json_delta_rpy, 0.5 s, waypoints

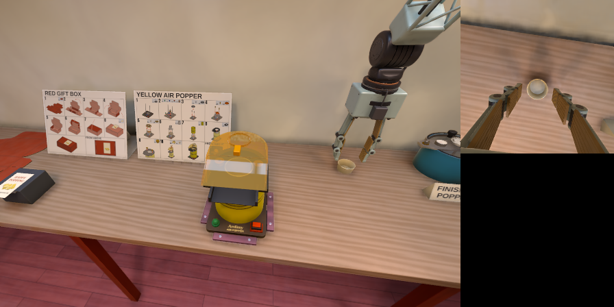R 829 24 75, 0 0 -100, 0 -100 0, 76. Base. Camera 202 349 545, 77 13 -62, 14 -99 -3

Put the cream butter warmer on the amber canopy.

{"arm": {"position": {"x": -0.6, "y": -0.5, "z": -32.6}}}
